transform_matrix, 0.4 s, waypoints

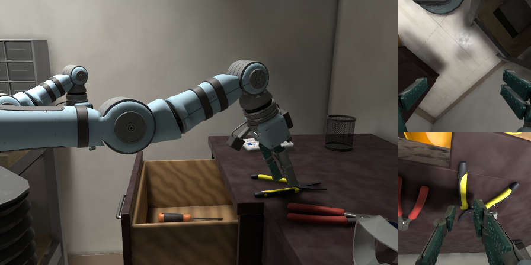R 605 -488 284, 41 -20 -89, 55 83 7, 32. L 552 212 218, 0 0 -100, 0 100 0, 120. Camera -46 -790 554, 74 62 -25, 64 -77 1
right matrix: -0.728 0.552 0.406 0.605 0.519 0.831 -0.197 -0.488 -0.447 0.067 -0.892 0.284; gripper: 0.032
left matrix: -1.000 0.001 -0.001 0.552 0.001 1.000 0.001 0.212 0.001 0.001 -1.000 0.218; gripper: 0.120

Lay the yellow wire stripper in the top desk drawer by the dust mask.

right matrix: -0.729 0.564 0.388 0.604 0.531 0.824 -0.198 -0.492 -0.432 0.062 -0.900 0.262
